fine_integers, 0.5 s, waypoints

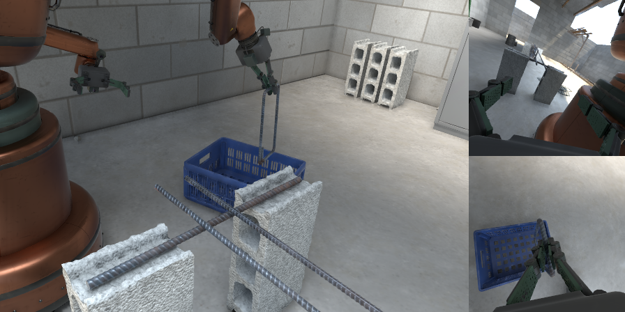R 822 -247 496, 51 -16 -85, 29 -89 34, 8. L 371 60 475, -20 -98 -6, -96 19 19, 138. Camera -130 -1062 888, 62 63 -47, 74 -67 6
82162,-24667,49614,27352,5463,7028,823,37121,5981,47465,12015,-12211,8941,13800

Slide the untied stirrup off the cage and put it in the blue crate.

82113,-24587,44258,27340,5498,7115,6,37067,6028,42000,12026,-12306,8989,13798
